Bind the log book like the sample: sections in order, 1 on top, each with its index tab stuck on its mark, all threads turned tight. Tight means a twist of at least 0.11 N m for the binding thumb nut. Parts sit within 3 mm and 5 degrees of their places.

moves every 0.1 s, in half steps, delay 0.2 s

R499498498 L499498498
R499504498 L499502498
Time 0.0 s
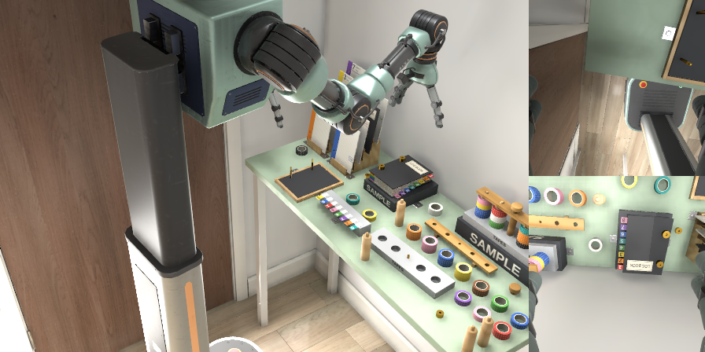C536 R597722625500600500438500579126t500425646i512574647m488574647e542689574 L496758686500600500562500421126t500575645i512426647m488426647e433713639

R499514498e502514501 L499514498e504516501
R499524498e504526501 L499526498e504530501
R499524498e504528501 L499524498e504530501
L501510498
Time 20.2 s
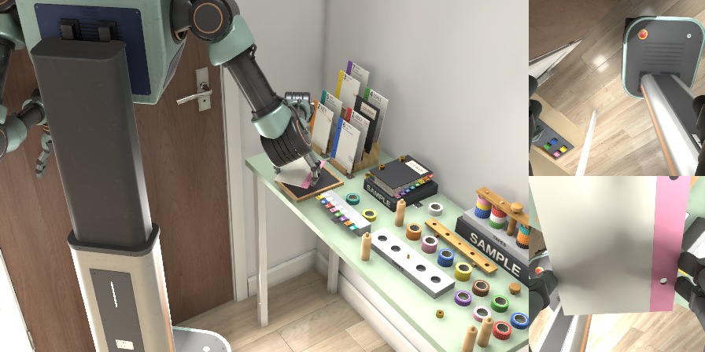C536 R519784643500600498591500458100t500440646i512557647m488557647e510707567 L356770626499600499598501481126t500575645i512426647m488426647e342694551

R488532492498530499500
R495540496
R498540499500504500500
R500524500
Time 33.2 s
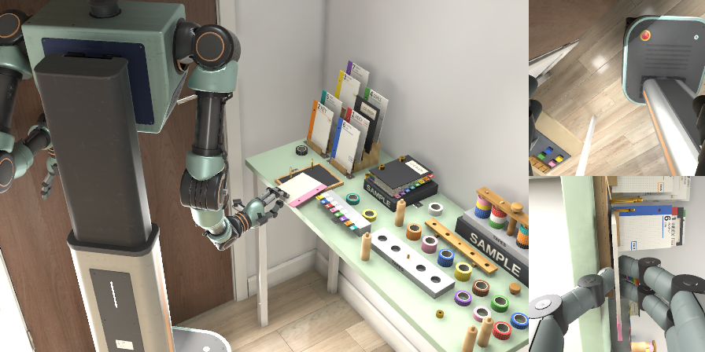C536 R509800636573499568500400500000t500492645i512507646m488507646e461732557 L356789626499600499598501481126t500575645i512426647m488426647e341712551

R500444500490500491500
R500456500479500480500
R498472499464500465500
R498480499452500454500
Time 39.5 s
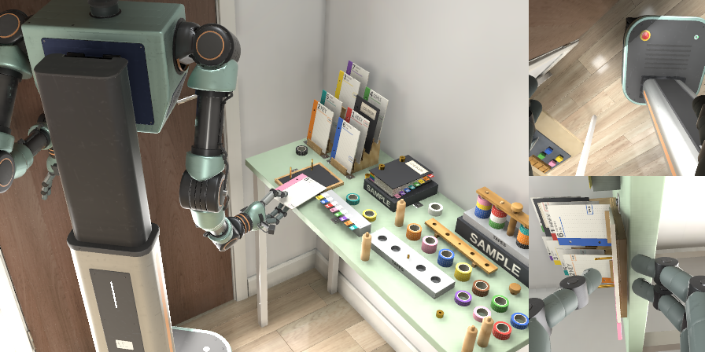C536 R509801633572505569496600497025t500478645i512520647m488521647e461730553 L356789626499600499598501481126t500575645i512426647m488426647e341712551

R462496465
R469496471
hold
hold
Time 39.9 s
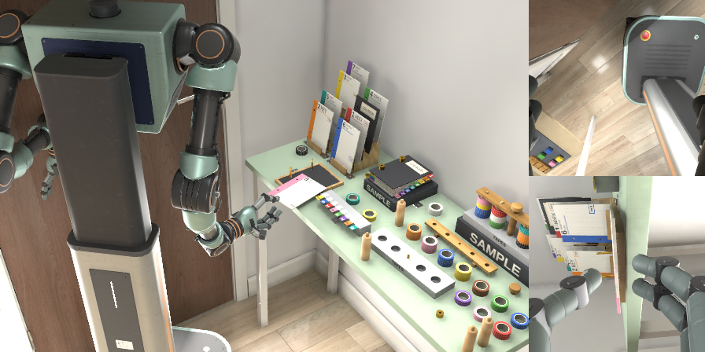C536 R502801626572506569496600497026t500478645i512521647m488521647e457728550 L355789626499600499598501481126t500575645i512426647m488426647e341712551

R501500502
hold
R500496500 L499494502
R500482500e502482501 L499482502e500484500
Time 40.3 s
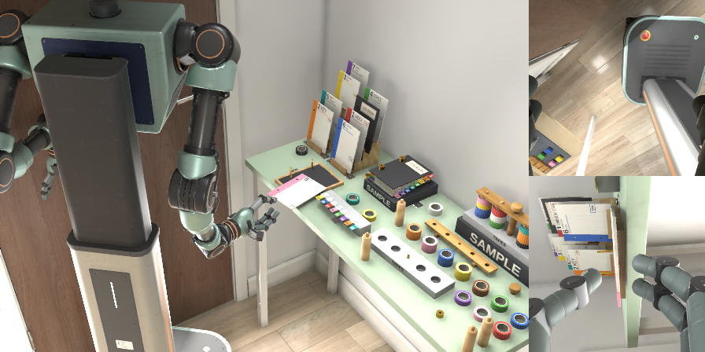C536 R501801625572505569496600497026t500478645i512521647m488521647e456727549 L356789626499600499598501481126t500575645i512426647m488426647e341712551

R500466500e502466501 L500466500e502464501
R500452500e501454498 L502452501e502454499
R501446502e498450491 L502446501e501454498
R500450500e498452493 L500450500e500456500
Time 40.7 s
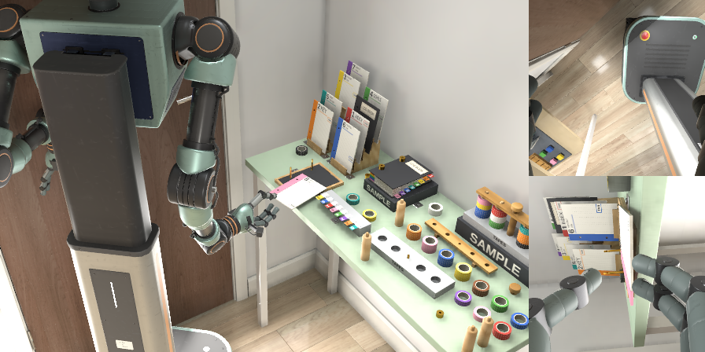C536 R501796625572505569496600497026t500478645i512521647m488521647e456723549 L355784626499600499598501481126t500575645i512426647m488426647e341709551

R500456500e501456498 L500456500e498458499
R500460500e502460501 L500460500e500460500
R499466502e502464507 L499466502e501462502
Re505476512 Le501470502
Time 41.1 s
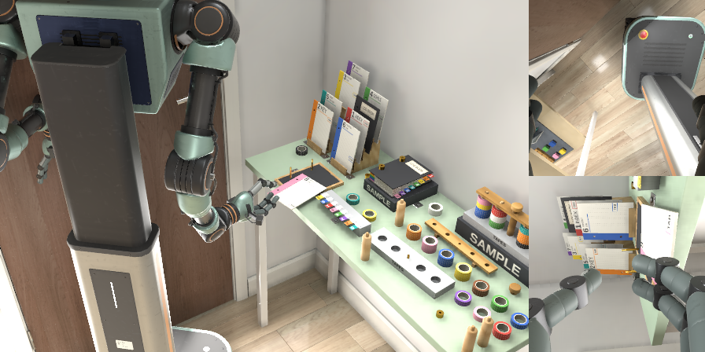C536 R501785625572505569496600497026t500478645i512521647m488521647e456713548 L356774626499600499598501481126t500575645i512426647m488426647e341699551

hold
R501500502 L502500501
hold
hold
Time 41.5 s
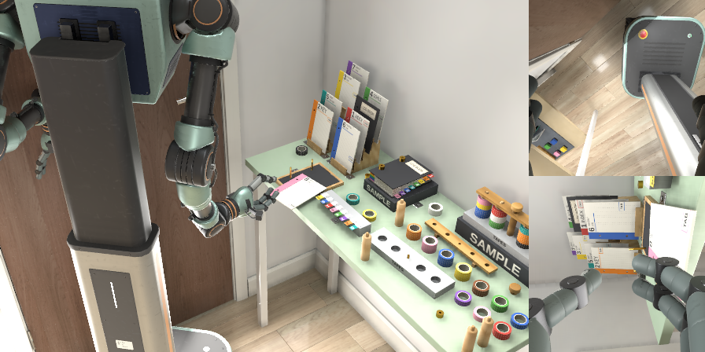C536 R501782625572505569496600497026t500478645i512521647m488521647e456708550 L355771626499600499598501481126t500575645i512426647m488426647e342694551

hold
R500498500t500494502i500505502m500506502 L499498502
Rt500480505i500521504m500521504
Rt500464504i500534503m500534503
Rt500457500i500545499m500545499
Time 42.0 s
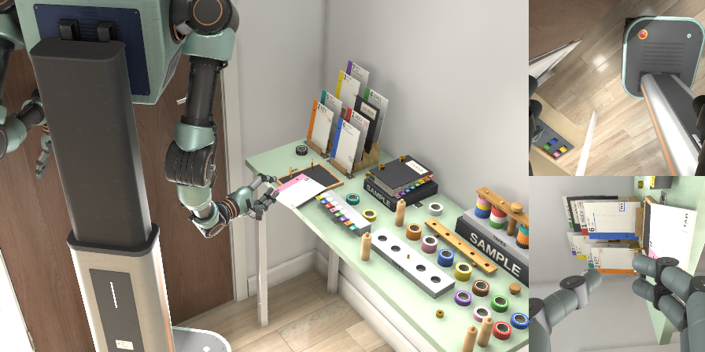C536 R501782625572505569496600497027t500477646i512521647m488521647e456708549 L356770626499600499598501481126t500575645i512426647m488426647e342694551

Rt500465496i500533497m500533497
Ri500523496m500523496
Rt500489497m500510497
hold
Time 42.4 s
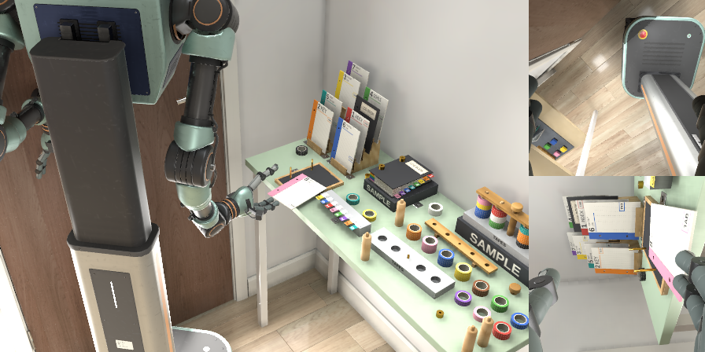C536 R501782625572505569496600497112t500435649i512564649m488564650e456708549 L356770626499600499598501481126t500575645i512426647m488426647e342694551

hold
R513494499504508501500t500503500i500498500m500498500
R526486497507520504500t500506500i500496500m500495500
R542478497512534509500
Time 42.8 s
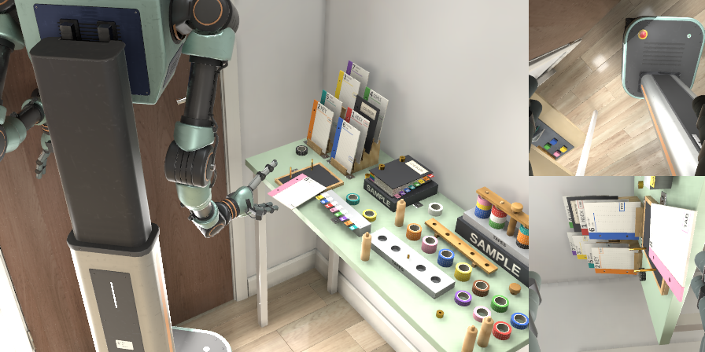C536 R501782625572505569496600497126t500424646i512573647m488574647e456708549 L356770626499600499598501481126t500575645i512426647m488426647e342694551

R552474493515544512500t500503499i500497499m500496499
R556476492519548515500t500502500m500499500
R555480490518550519500t500505501i500496501m500496501
R548486490518548524500t500502500i500498500m500499500
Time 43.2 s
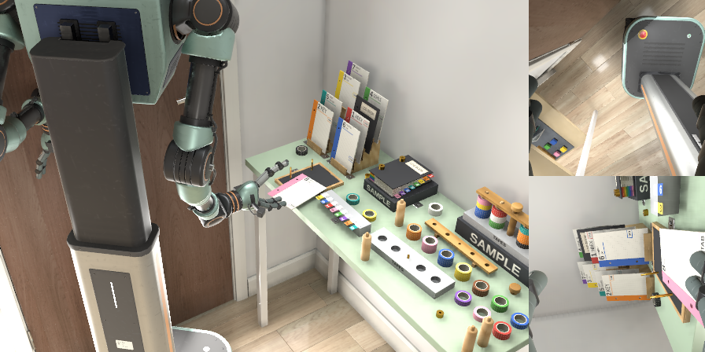C536 R510778624585505552490599507121t500430646i512569647m488568647e455709550 L356770626499600499598501481126t500575645i512426647m488426647e342694551

R541492493518548526500t500505501i500495501m500495501
R537498493519546530500t500499499i500500499m500500499
R532502496518544532500t500504501i500497501m500497501
R525506499518542534500t500498499i500502499m500502499
